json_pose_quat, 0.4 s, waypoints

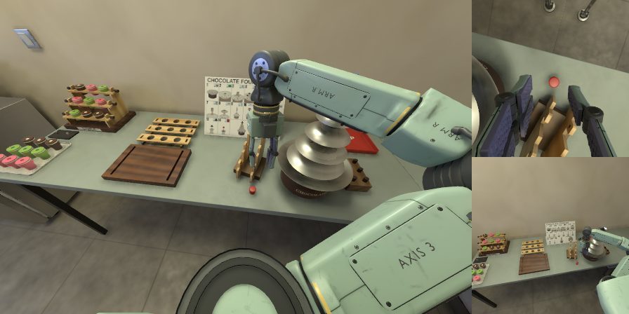R 573 -28 202, -19 -4 -98, -24 97 0, 42. Base. Camera 237 10 550, 70 9 -71, 12 -99 0
{"arm": {"position": [0.573, -0.028, 0.202], "rotation": [0.097, 0.119, -0.988, 0.010], "gripper": 0.042}, "base": [0.000, 0.000, 0.000]}

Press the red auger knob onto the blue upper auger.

{"arm": {"position": [0.550, -0.031, 0.201], "rotation": [0.138, -0.100, -0.985, -0.015]}}
